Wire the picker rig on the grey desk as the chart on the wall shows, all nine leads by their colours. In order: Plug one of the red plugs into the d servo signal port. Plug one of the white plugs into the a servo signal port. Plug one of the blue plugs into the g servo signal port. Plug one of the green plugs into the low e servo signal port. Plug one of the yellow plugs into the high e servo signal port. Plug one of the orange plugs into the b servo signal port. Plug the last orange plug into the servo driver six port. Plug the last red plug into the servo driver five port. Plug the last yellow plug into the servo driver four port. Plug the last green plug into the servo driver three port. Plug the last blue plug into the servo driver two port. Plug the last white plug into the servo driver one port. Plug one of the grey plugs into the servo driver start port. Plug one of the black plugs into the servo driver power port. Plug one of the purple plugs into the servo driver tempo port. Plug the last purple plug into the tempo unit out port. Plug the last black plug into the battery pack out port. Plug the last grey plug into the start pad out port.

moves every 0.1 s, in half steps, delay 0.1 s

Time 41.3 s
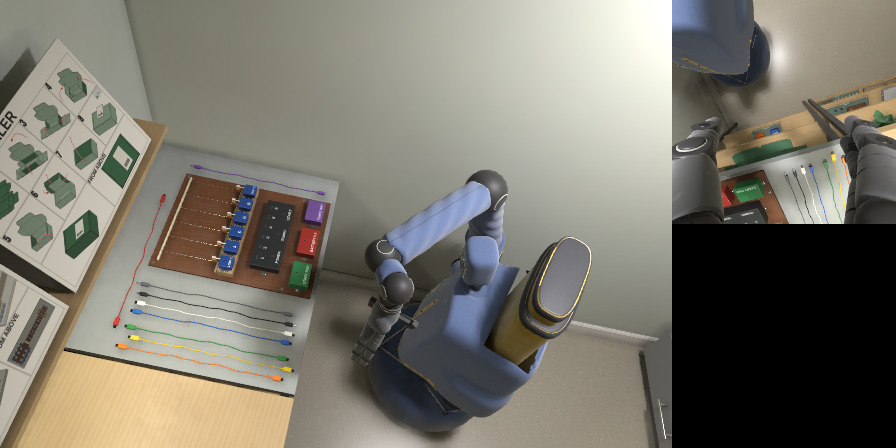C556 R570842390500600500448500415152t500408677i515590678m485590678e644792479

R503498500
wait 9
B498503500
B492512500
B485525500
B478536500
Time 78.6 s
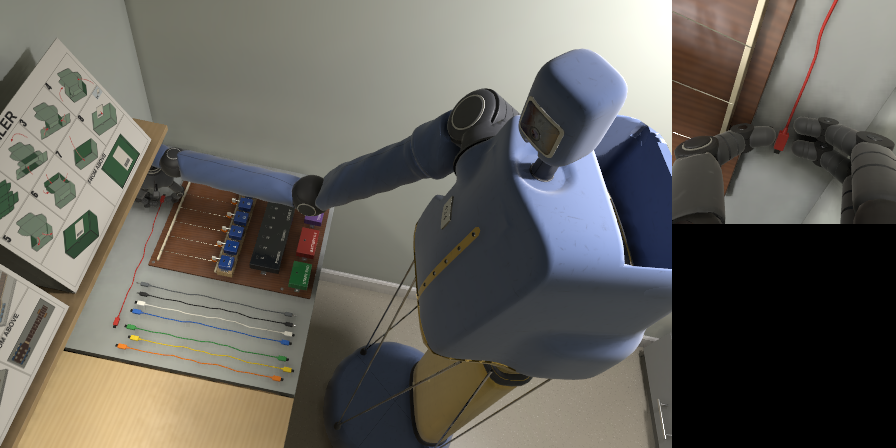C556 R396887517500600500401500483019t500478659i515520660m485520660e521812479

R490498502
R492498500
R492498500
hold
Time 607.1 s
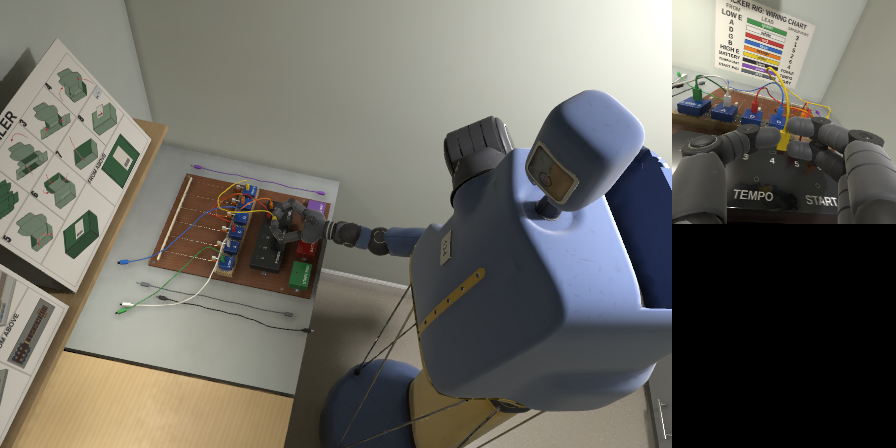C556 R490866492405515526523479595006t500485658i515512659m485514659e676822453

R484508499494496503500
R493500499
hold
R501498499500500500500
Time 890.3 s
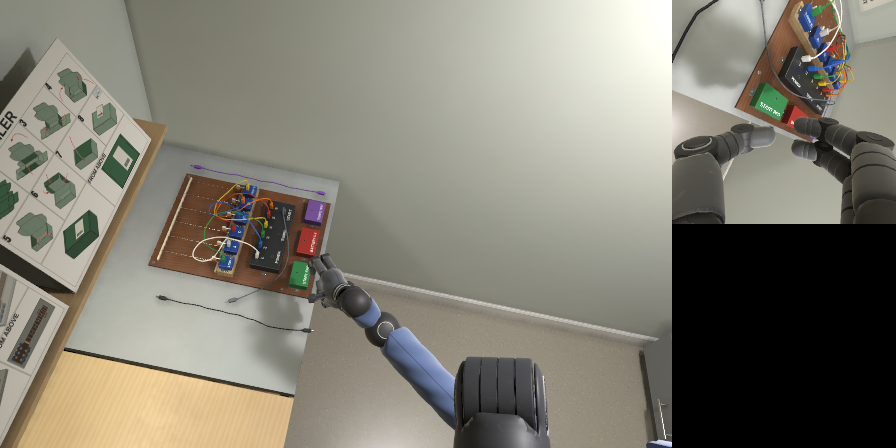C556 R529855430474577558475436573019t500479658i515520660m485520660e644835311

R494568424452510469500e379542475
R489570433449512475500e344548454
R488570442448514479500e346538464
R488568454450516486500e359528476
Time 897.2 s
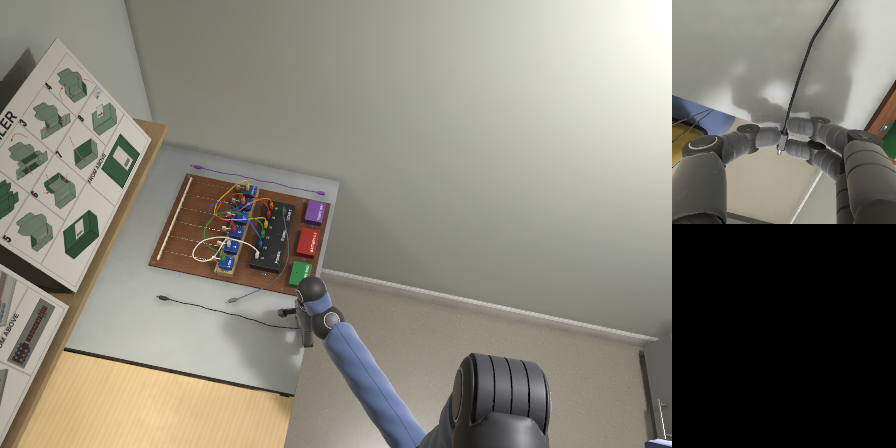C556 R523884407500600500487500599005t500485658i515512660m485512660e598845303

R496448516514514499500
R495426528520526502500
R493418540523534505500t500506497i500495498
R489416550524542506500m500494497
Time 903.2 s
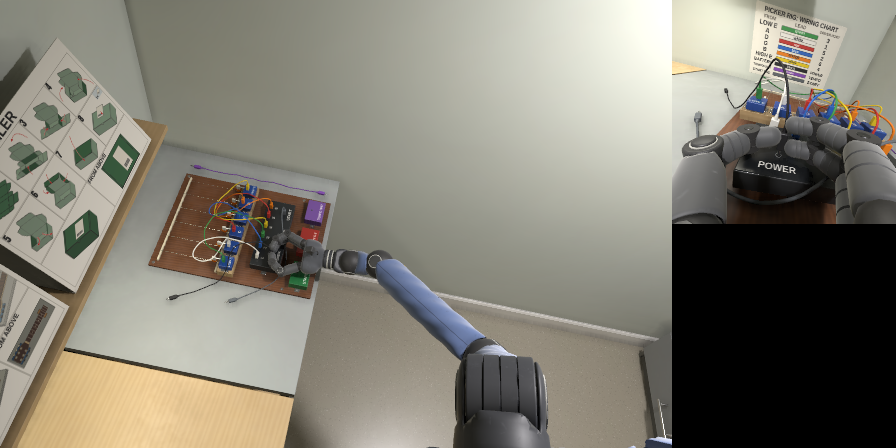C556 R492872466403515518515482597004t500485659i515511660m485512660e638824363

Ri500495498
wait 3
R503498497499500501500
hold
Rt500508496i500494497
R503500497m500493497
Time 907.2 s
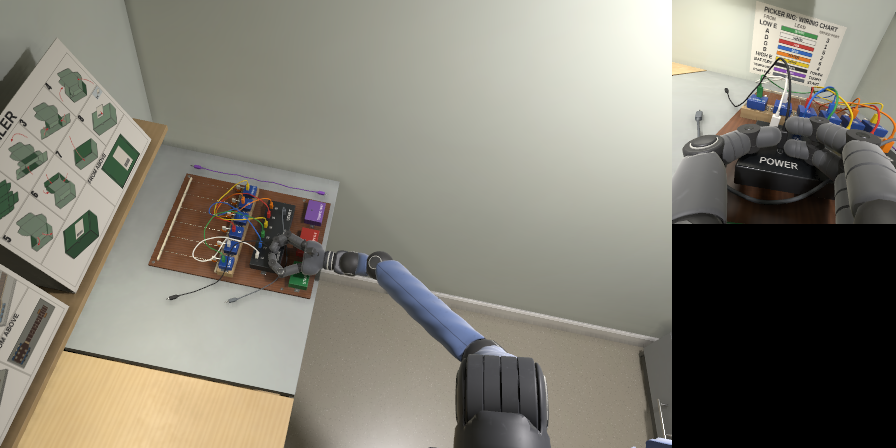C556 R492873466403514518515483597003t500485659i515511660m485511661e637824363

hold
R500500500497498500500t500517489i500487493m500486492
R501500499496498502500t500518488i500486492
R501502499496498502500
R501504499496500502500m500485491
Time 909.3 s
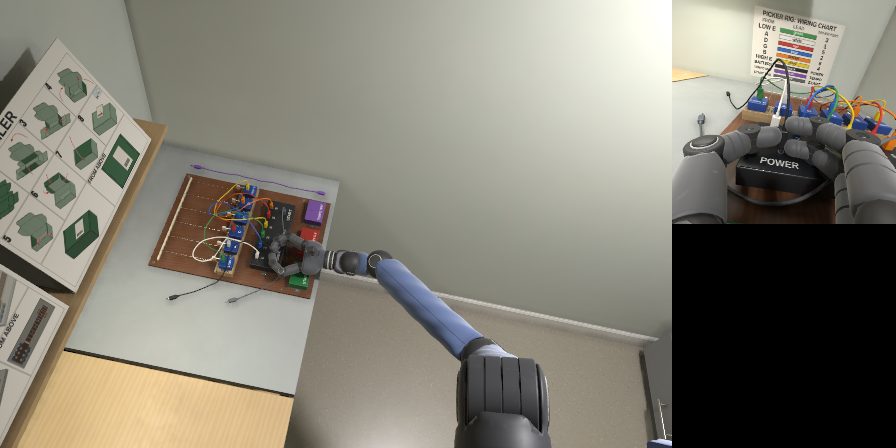C556 R492873465402513516514487598003t500485659i515511660m485511661e636824364

R501502499
R501500499496500499500t500515491i500488494m500488493
R499498499t500514491i500489494
hold
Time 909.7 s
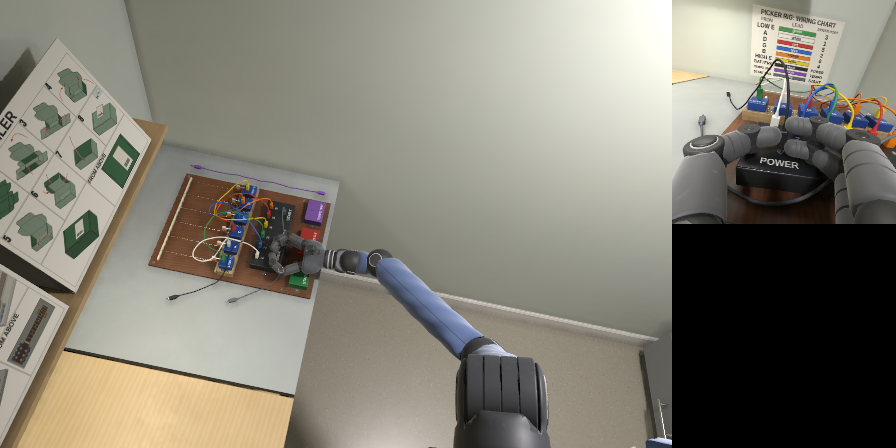C556 R492873466402515516514490598003t500485659i515511660m485511661e636824364

R498498496
R497500494
Rm500488494
Rt500513492
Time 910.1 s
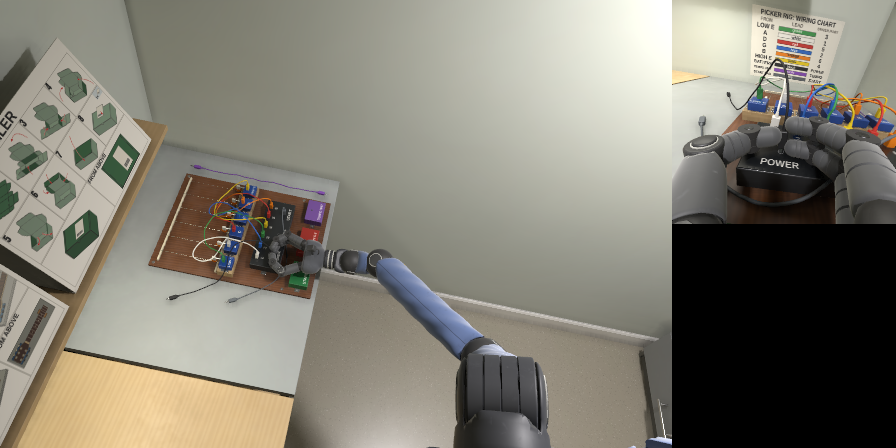C556 R492873466402514516514490598003t500485659i515511660m485512661e636824364

Ri500490495
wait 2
R499498499
R499498499500500497500
hold
R496498499
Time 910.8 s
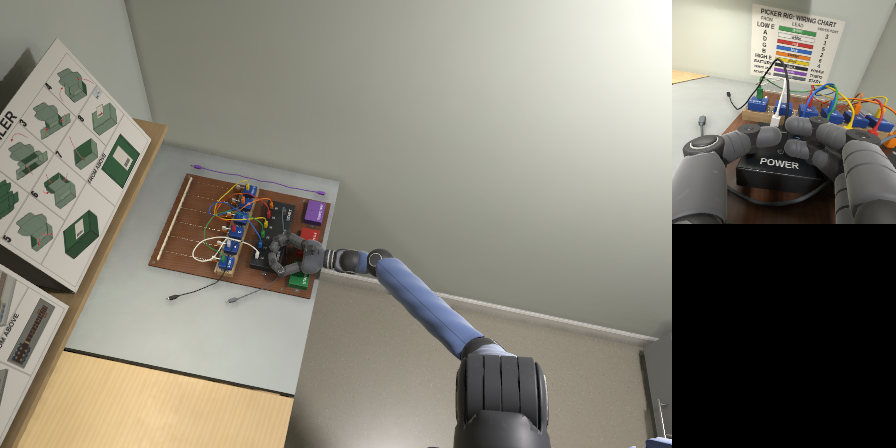C556 R492873466402516516514490598003t500485659i515511660m485512661e637824364

hold
hold
hold
R499498499499500501500t500518488i500486492m500484491
R501500499497500503500t500520487i500484491m500483490
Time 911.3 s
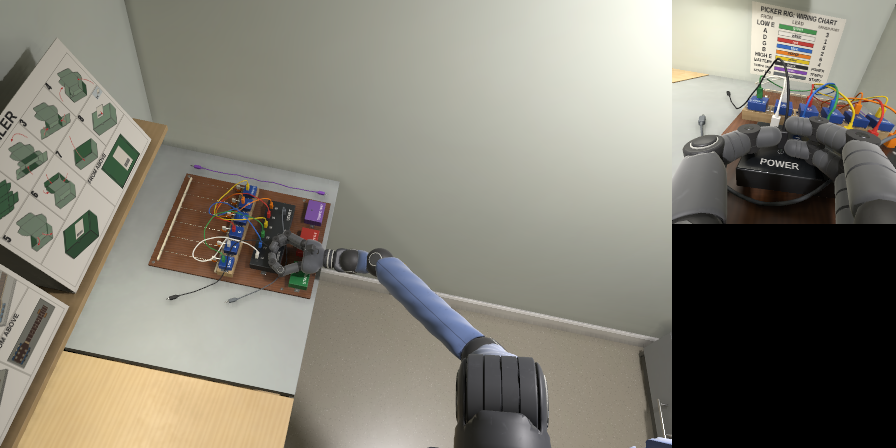C556 R492873466403516516514490598003t500485659i515511660m485512661e636824364

R501502499497500506500
R501504499497500506500t500520486
R503506497
R503510497499500501500i500484490
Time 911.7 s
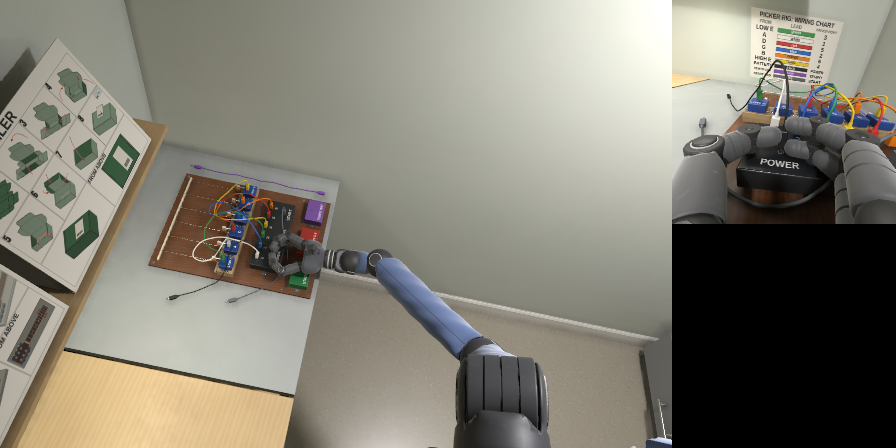C556 R492873466402513515514492599003t500486659i515510660m485512661e635824364

R503512497499500501500
R501516496
R501518496
hold
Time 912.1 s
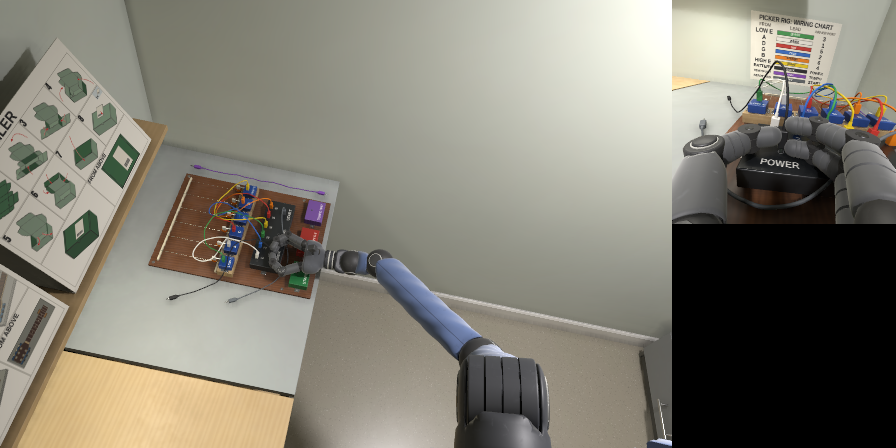C556 R492873466402512515514493599003t500486659i515510660m485512661e635824364

R501520496
hold
hold
hold
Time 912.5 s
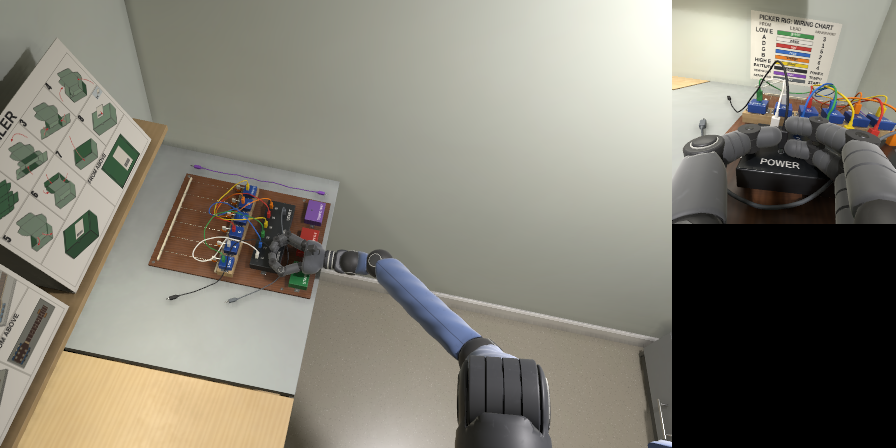C556 R492873466402512515514493599003t500486659i515511660m485512661e634824364

hold
R501514496500500497500t500518488i500485491m500484491
R503508497501500496500t500517489i500487492m500485492
R503504497501500496500t500516490i500487493m500486492
R501500496501500493500t500515490i500488493
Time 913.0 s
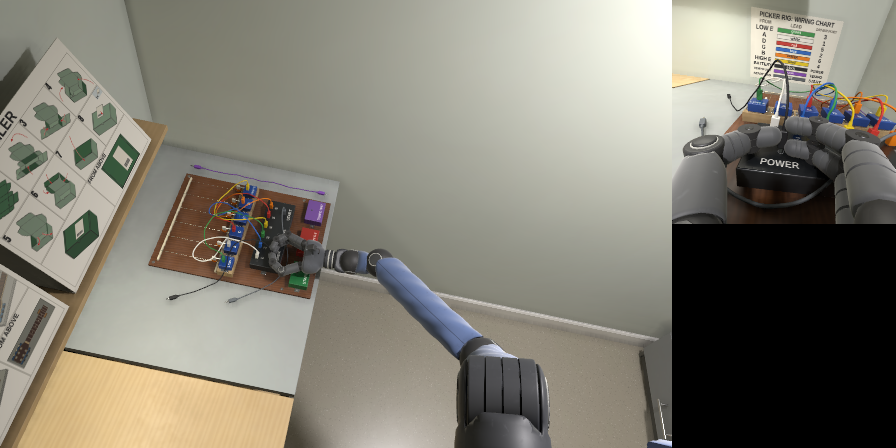C556 R492873466402514515514492599003t500485659i515510660m485511661e636824364

R501498496502500491500t500515491m500487493
R501496496502500491500i500489494m500488493
R501496496501500493500t500514491
R501496496500500494500
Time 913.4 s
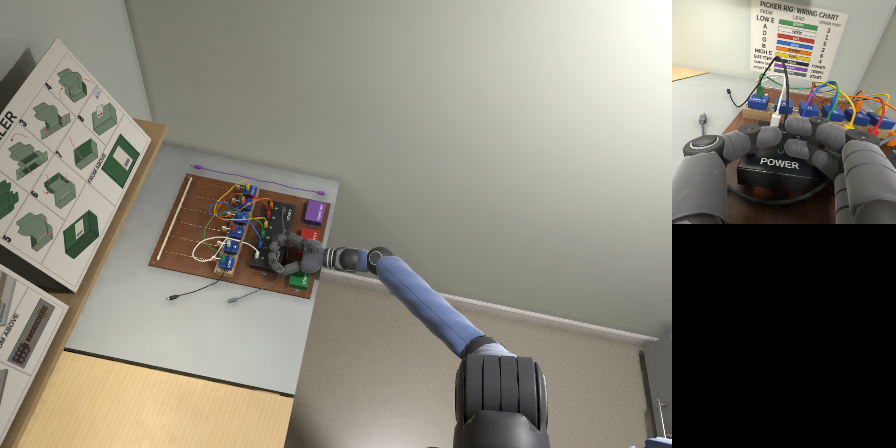C556 R492873466403520516514490599003t500485659i515510660m485512661e638823365

R503498497m500488493
hold
Ri500490495
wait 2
R503498497499500504500t500515490i500489494m500487492
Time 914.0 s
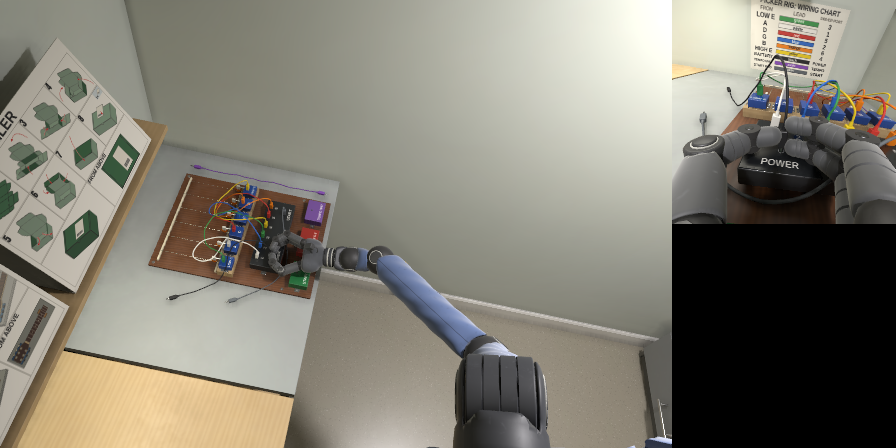C556 R492873466403521516514490599003t500485659i515510660m485512661e638823365

R503500497499500507500i500488494m500486492
R501502499499504507500t500516490
R501504499499508507500
R500504497499510504500
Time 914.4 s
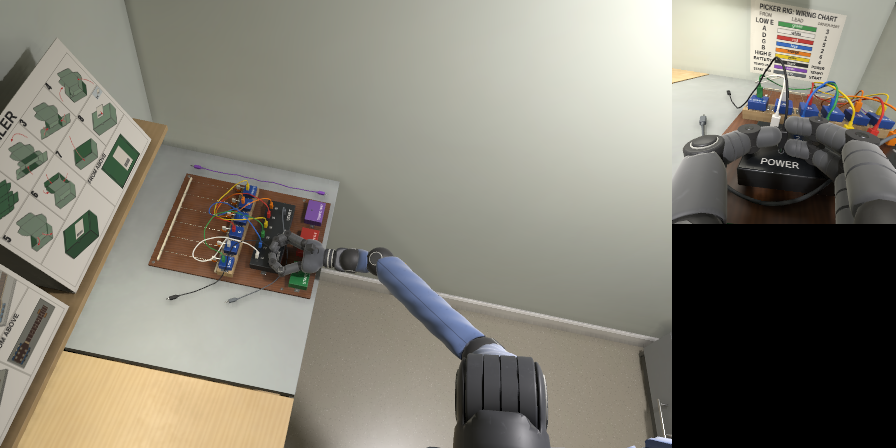C556 R492873466403516517516492598003t500485659i515510660m485512661e636825362

R500506497500510503500
R501506499501510501500
R503506497500510500500
R501506496500510500500
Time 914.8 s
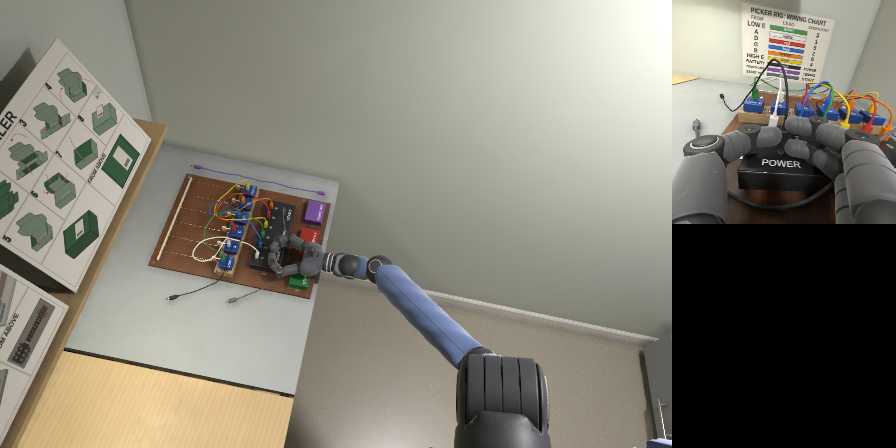C556 R492873466404514524523492597003t500485659i515510660m485512661e635828356

R500506497500510500500
hold
hold
R501502499499496499500
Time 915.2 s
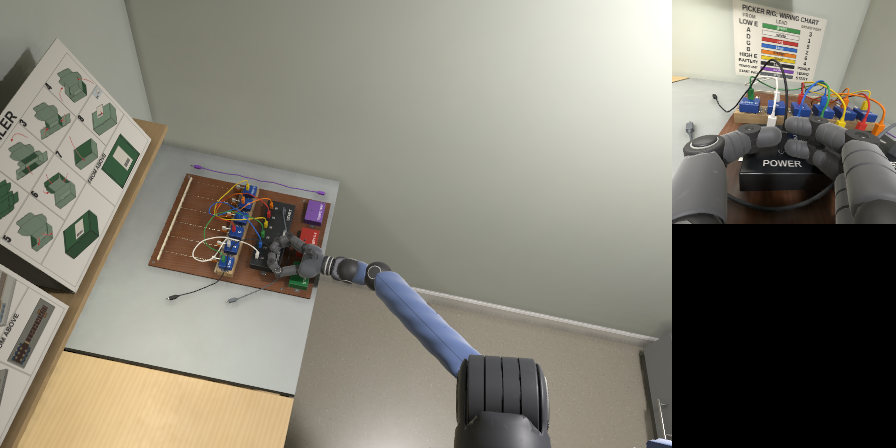C556 R492873466405514528527492596003t500486659i515510660m485512661e634830353

R501500499500490497500t500514491i500489494m500487493
R499496499501486496500
R499494499500486494500
R500492497501486493500t500513492i500490494m500488493
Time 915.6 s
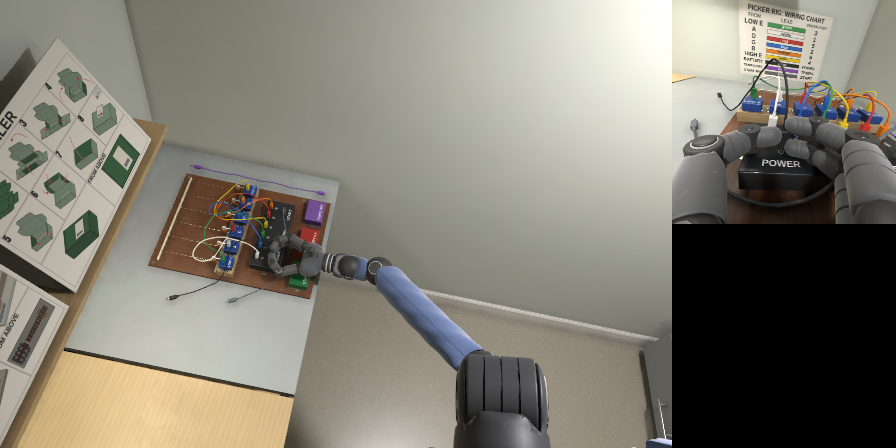C556 R492873466404517522520491598003t500485659i515510660m485512661e636826360

R501490499501488493500
R501490499500494494500i500490495
R501490499
hold
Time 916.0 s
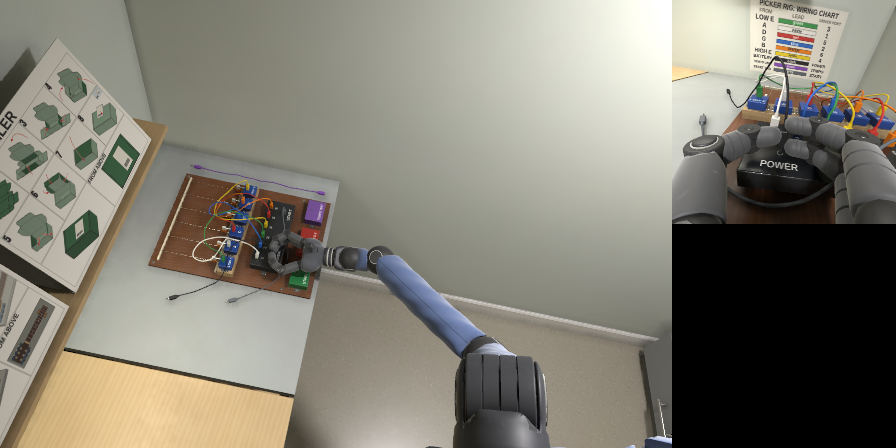C556 R492872466403521516514491599003t500485660i515510660m485512661e638823364

hold
hold
hold
R499498499t500517489i500486492m500485491
R497500497499500501500t500520486i500484490m500482489
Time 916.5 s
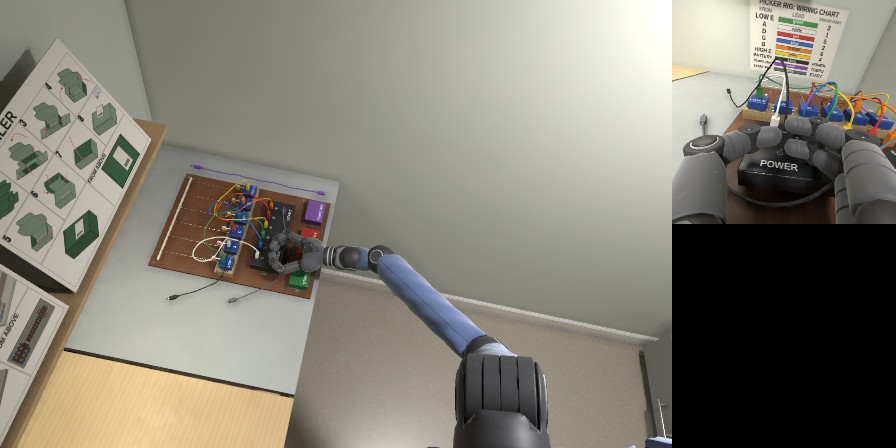C556 R492872466403521516514491599003t500485659i515510661m485512661e638823365

R498502496
R500504497t500521486
R501504499
R501506499
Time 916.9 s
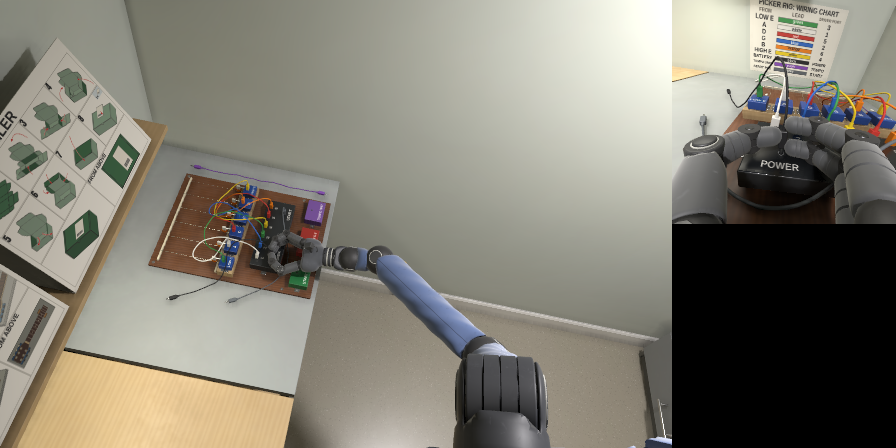C556 R492873466403520515514492599003t500486659i515510660m485512661e637823365

R500510497
R501512496500500497500
R501514496
R501516496500500497500
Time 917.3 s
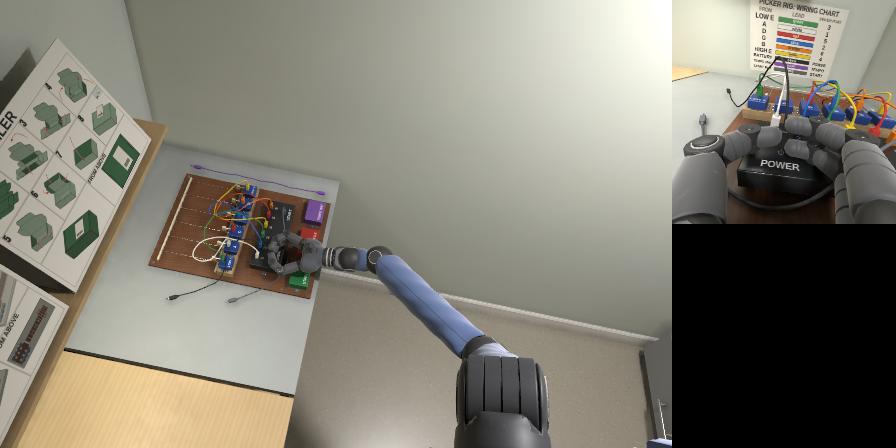C556 R492873466404521516514491599003t500486659i515510661m485512661e637823365

R503518494507500501500
R504518493513498507500
R505518494506500511500
R506518497495500514500
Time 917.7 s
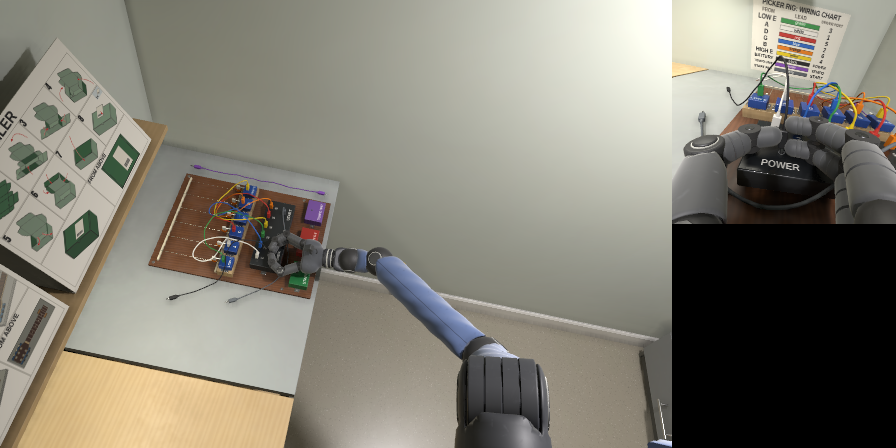C556 R492873465403517516513486598003t500486659i515510661m485512661e636824364

R504518498488500510500
R503518500486500503500
R501516499491500495500
R501516496498500490500
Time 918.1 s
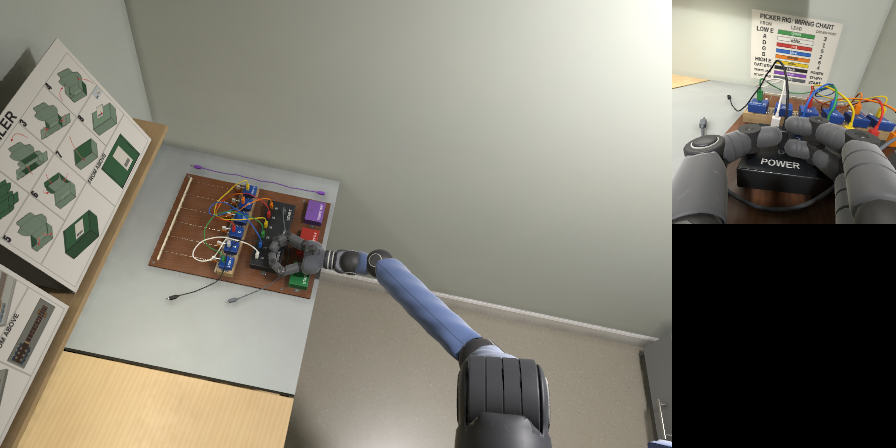C556 R492873466402513515514494599003t500486659i515511661m485512661e635824364

hold
R501516496
hold
hold
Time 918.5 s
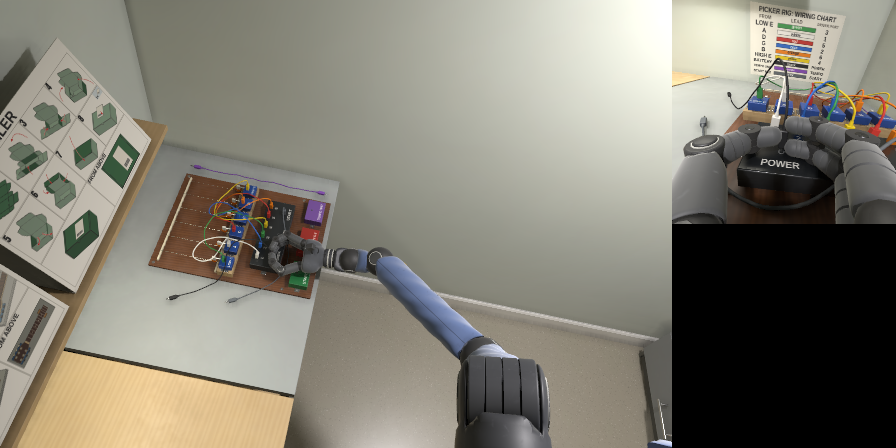C556 R492873466403516515514493599003t500486659i515510661m485512661e635824365

R501514496500498500500
R501512496501496501500
R503512497501494501500
R503510497501492499500
R501510499500490497500
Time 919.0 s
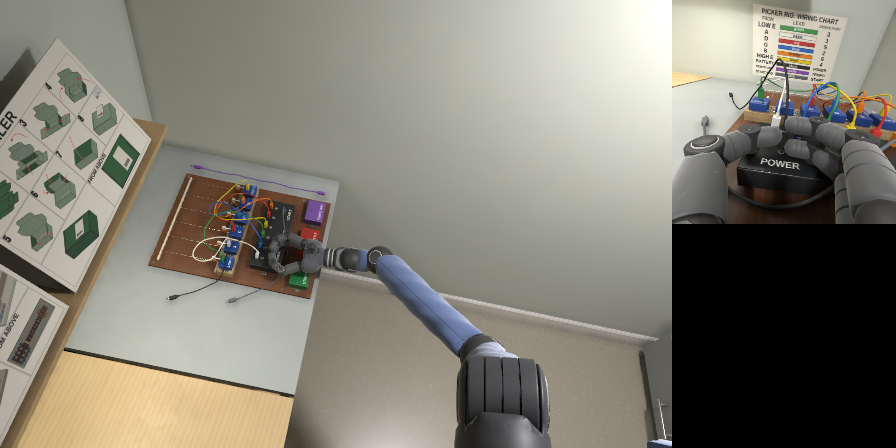C556 R492873466402516512511492599003t500486659i515510661m485512661e636822368

R501510499499490499500
R501512499500490500500
R500512497500490500500
R500512497500490500500
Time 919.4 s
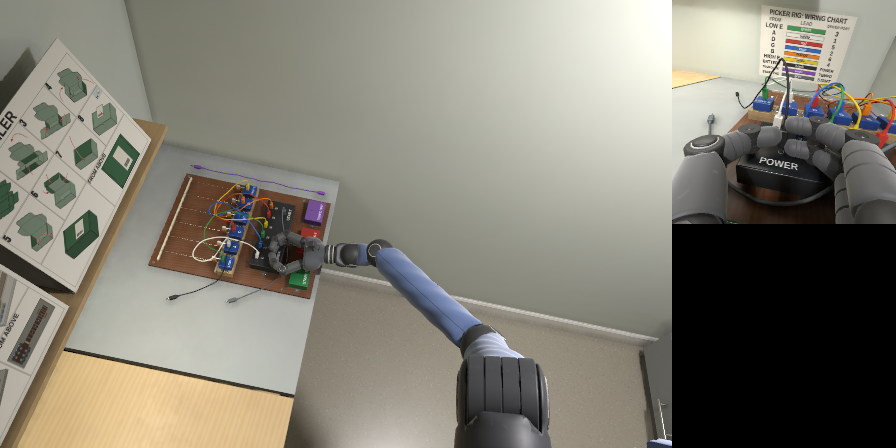C556 R492873465401516505504492600003t500486660i515511661m485512661e635819374

R501510499500490500500
hold
hold
hold
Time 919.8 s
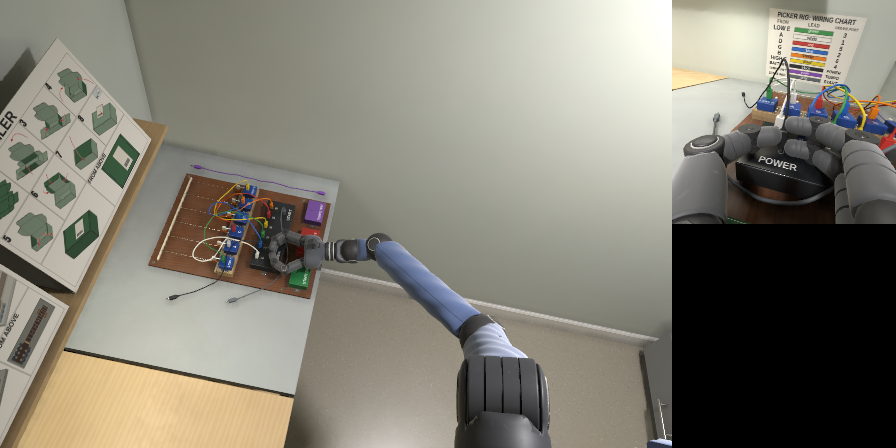C556 R492873465401516501499492600003t500486660i515511661m485512661e635817377

R501512496500504500500
R501512496500510500500
R503512494501514501500
R503512494500514503500
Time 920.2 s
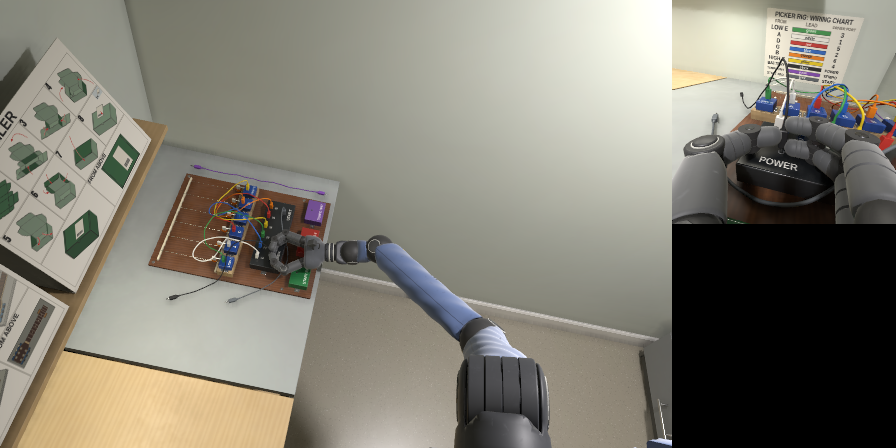C556 R492873465401516504503492600003t500486659i515510661m485512661e635819374

R503514494500512503500
R503516494499510501500
R503518494499508501500
R503522494
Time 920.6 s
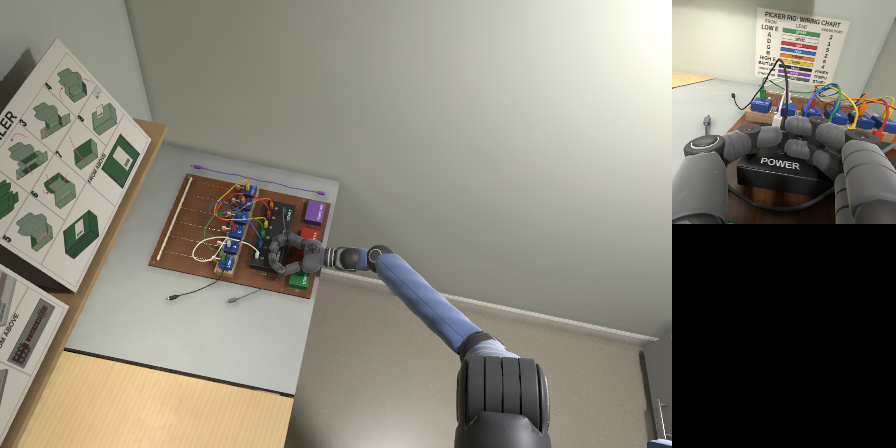C556 R492873465402514513512492599003t500486659i515510661m485512661e635824366

hold
R503524494
R503526494
R503526494
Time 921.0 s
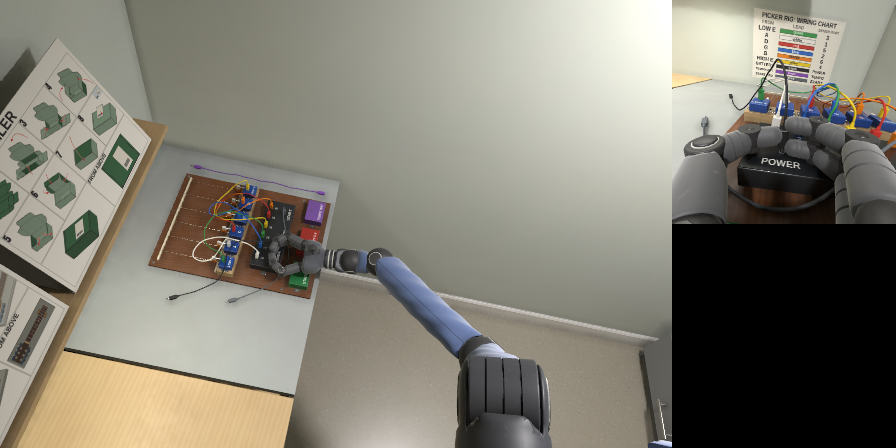C556 R492873465402513514513492599003t500486659i515510661m485512661e634824365

hold
hold
R501518496t500518487i500485491m500483490
R501512496498500496500t500517489i500486492m500484491
R501504499t500516490i500487493m500485492
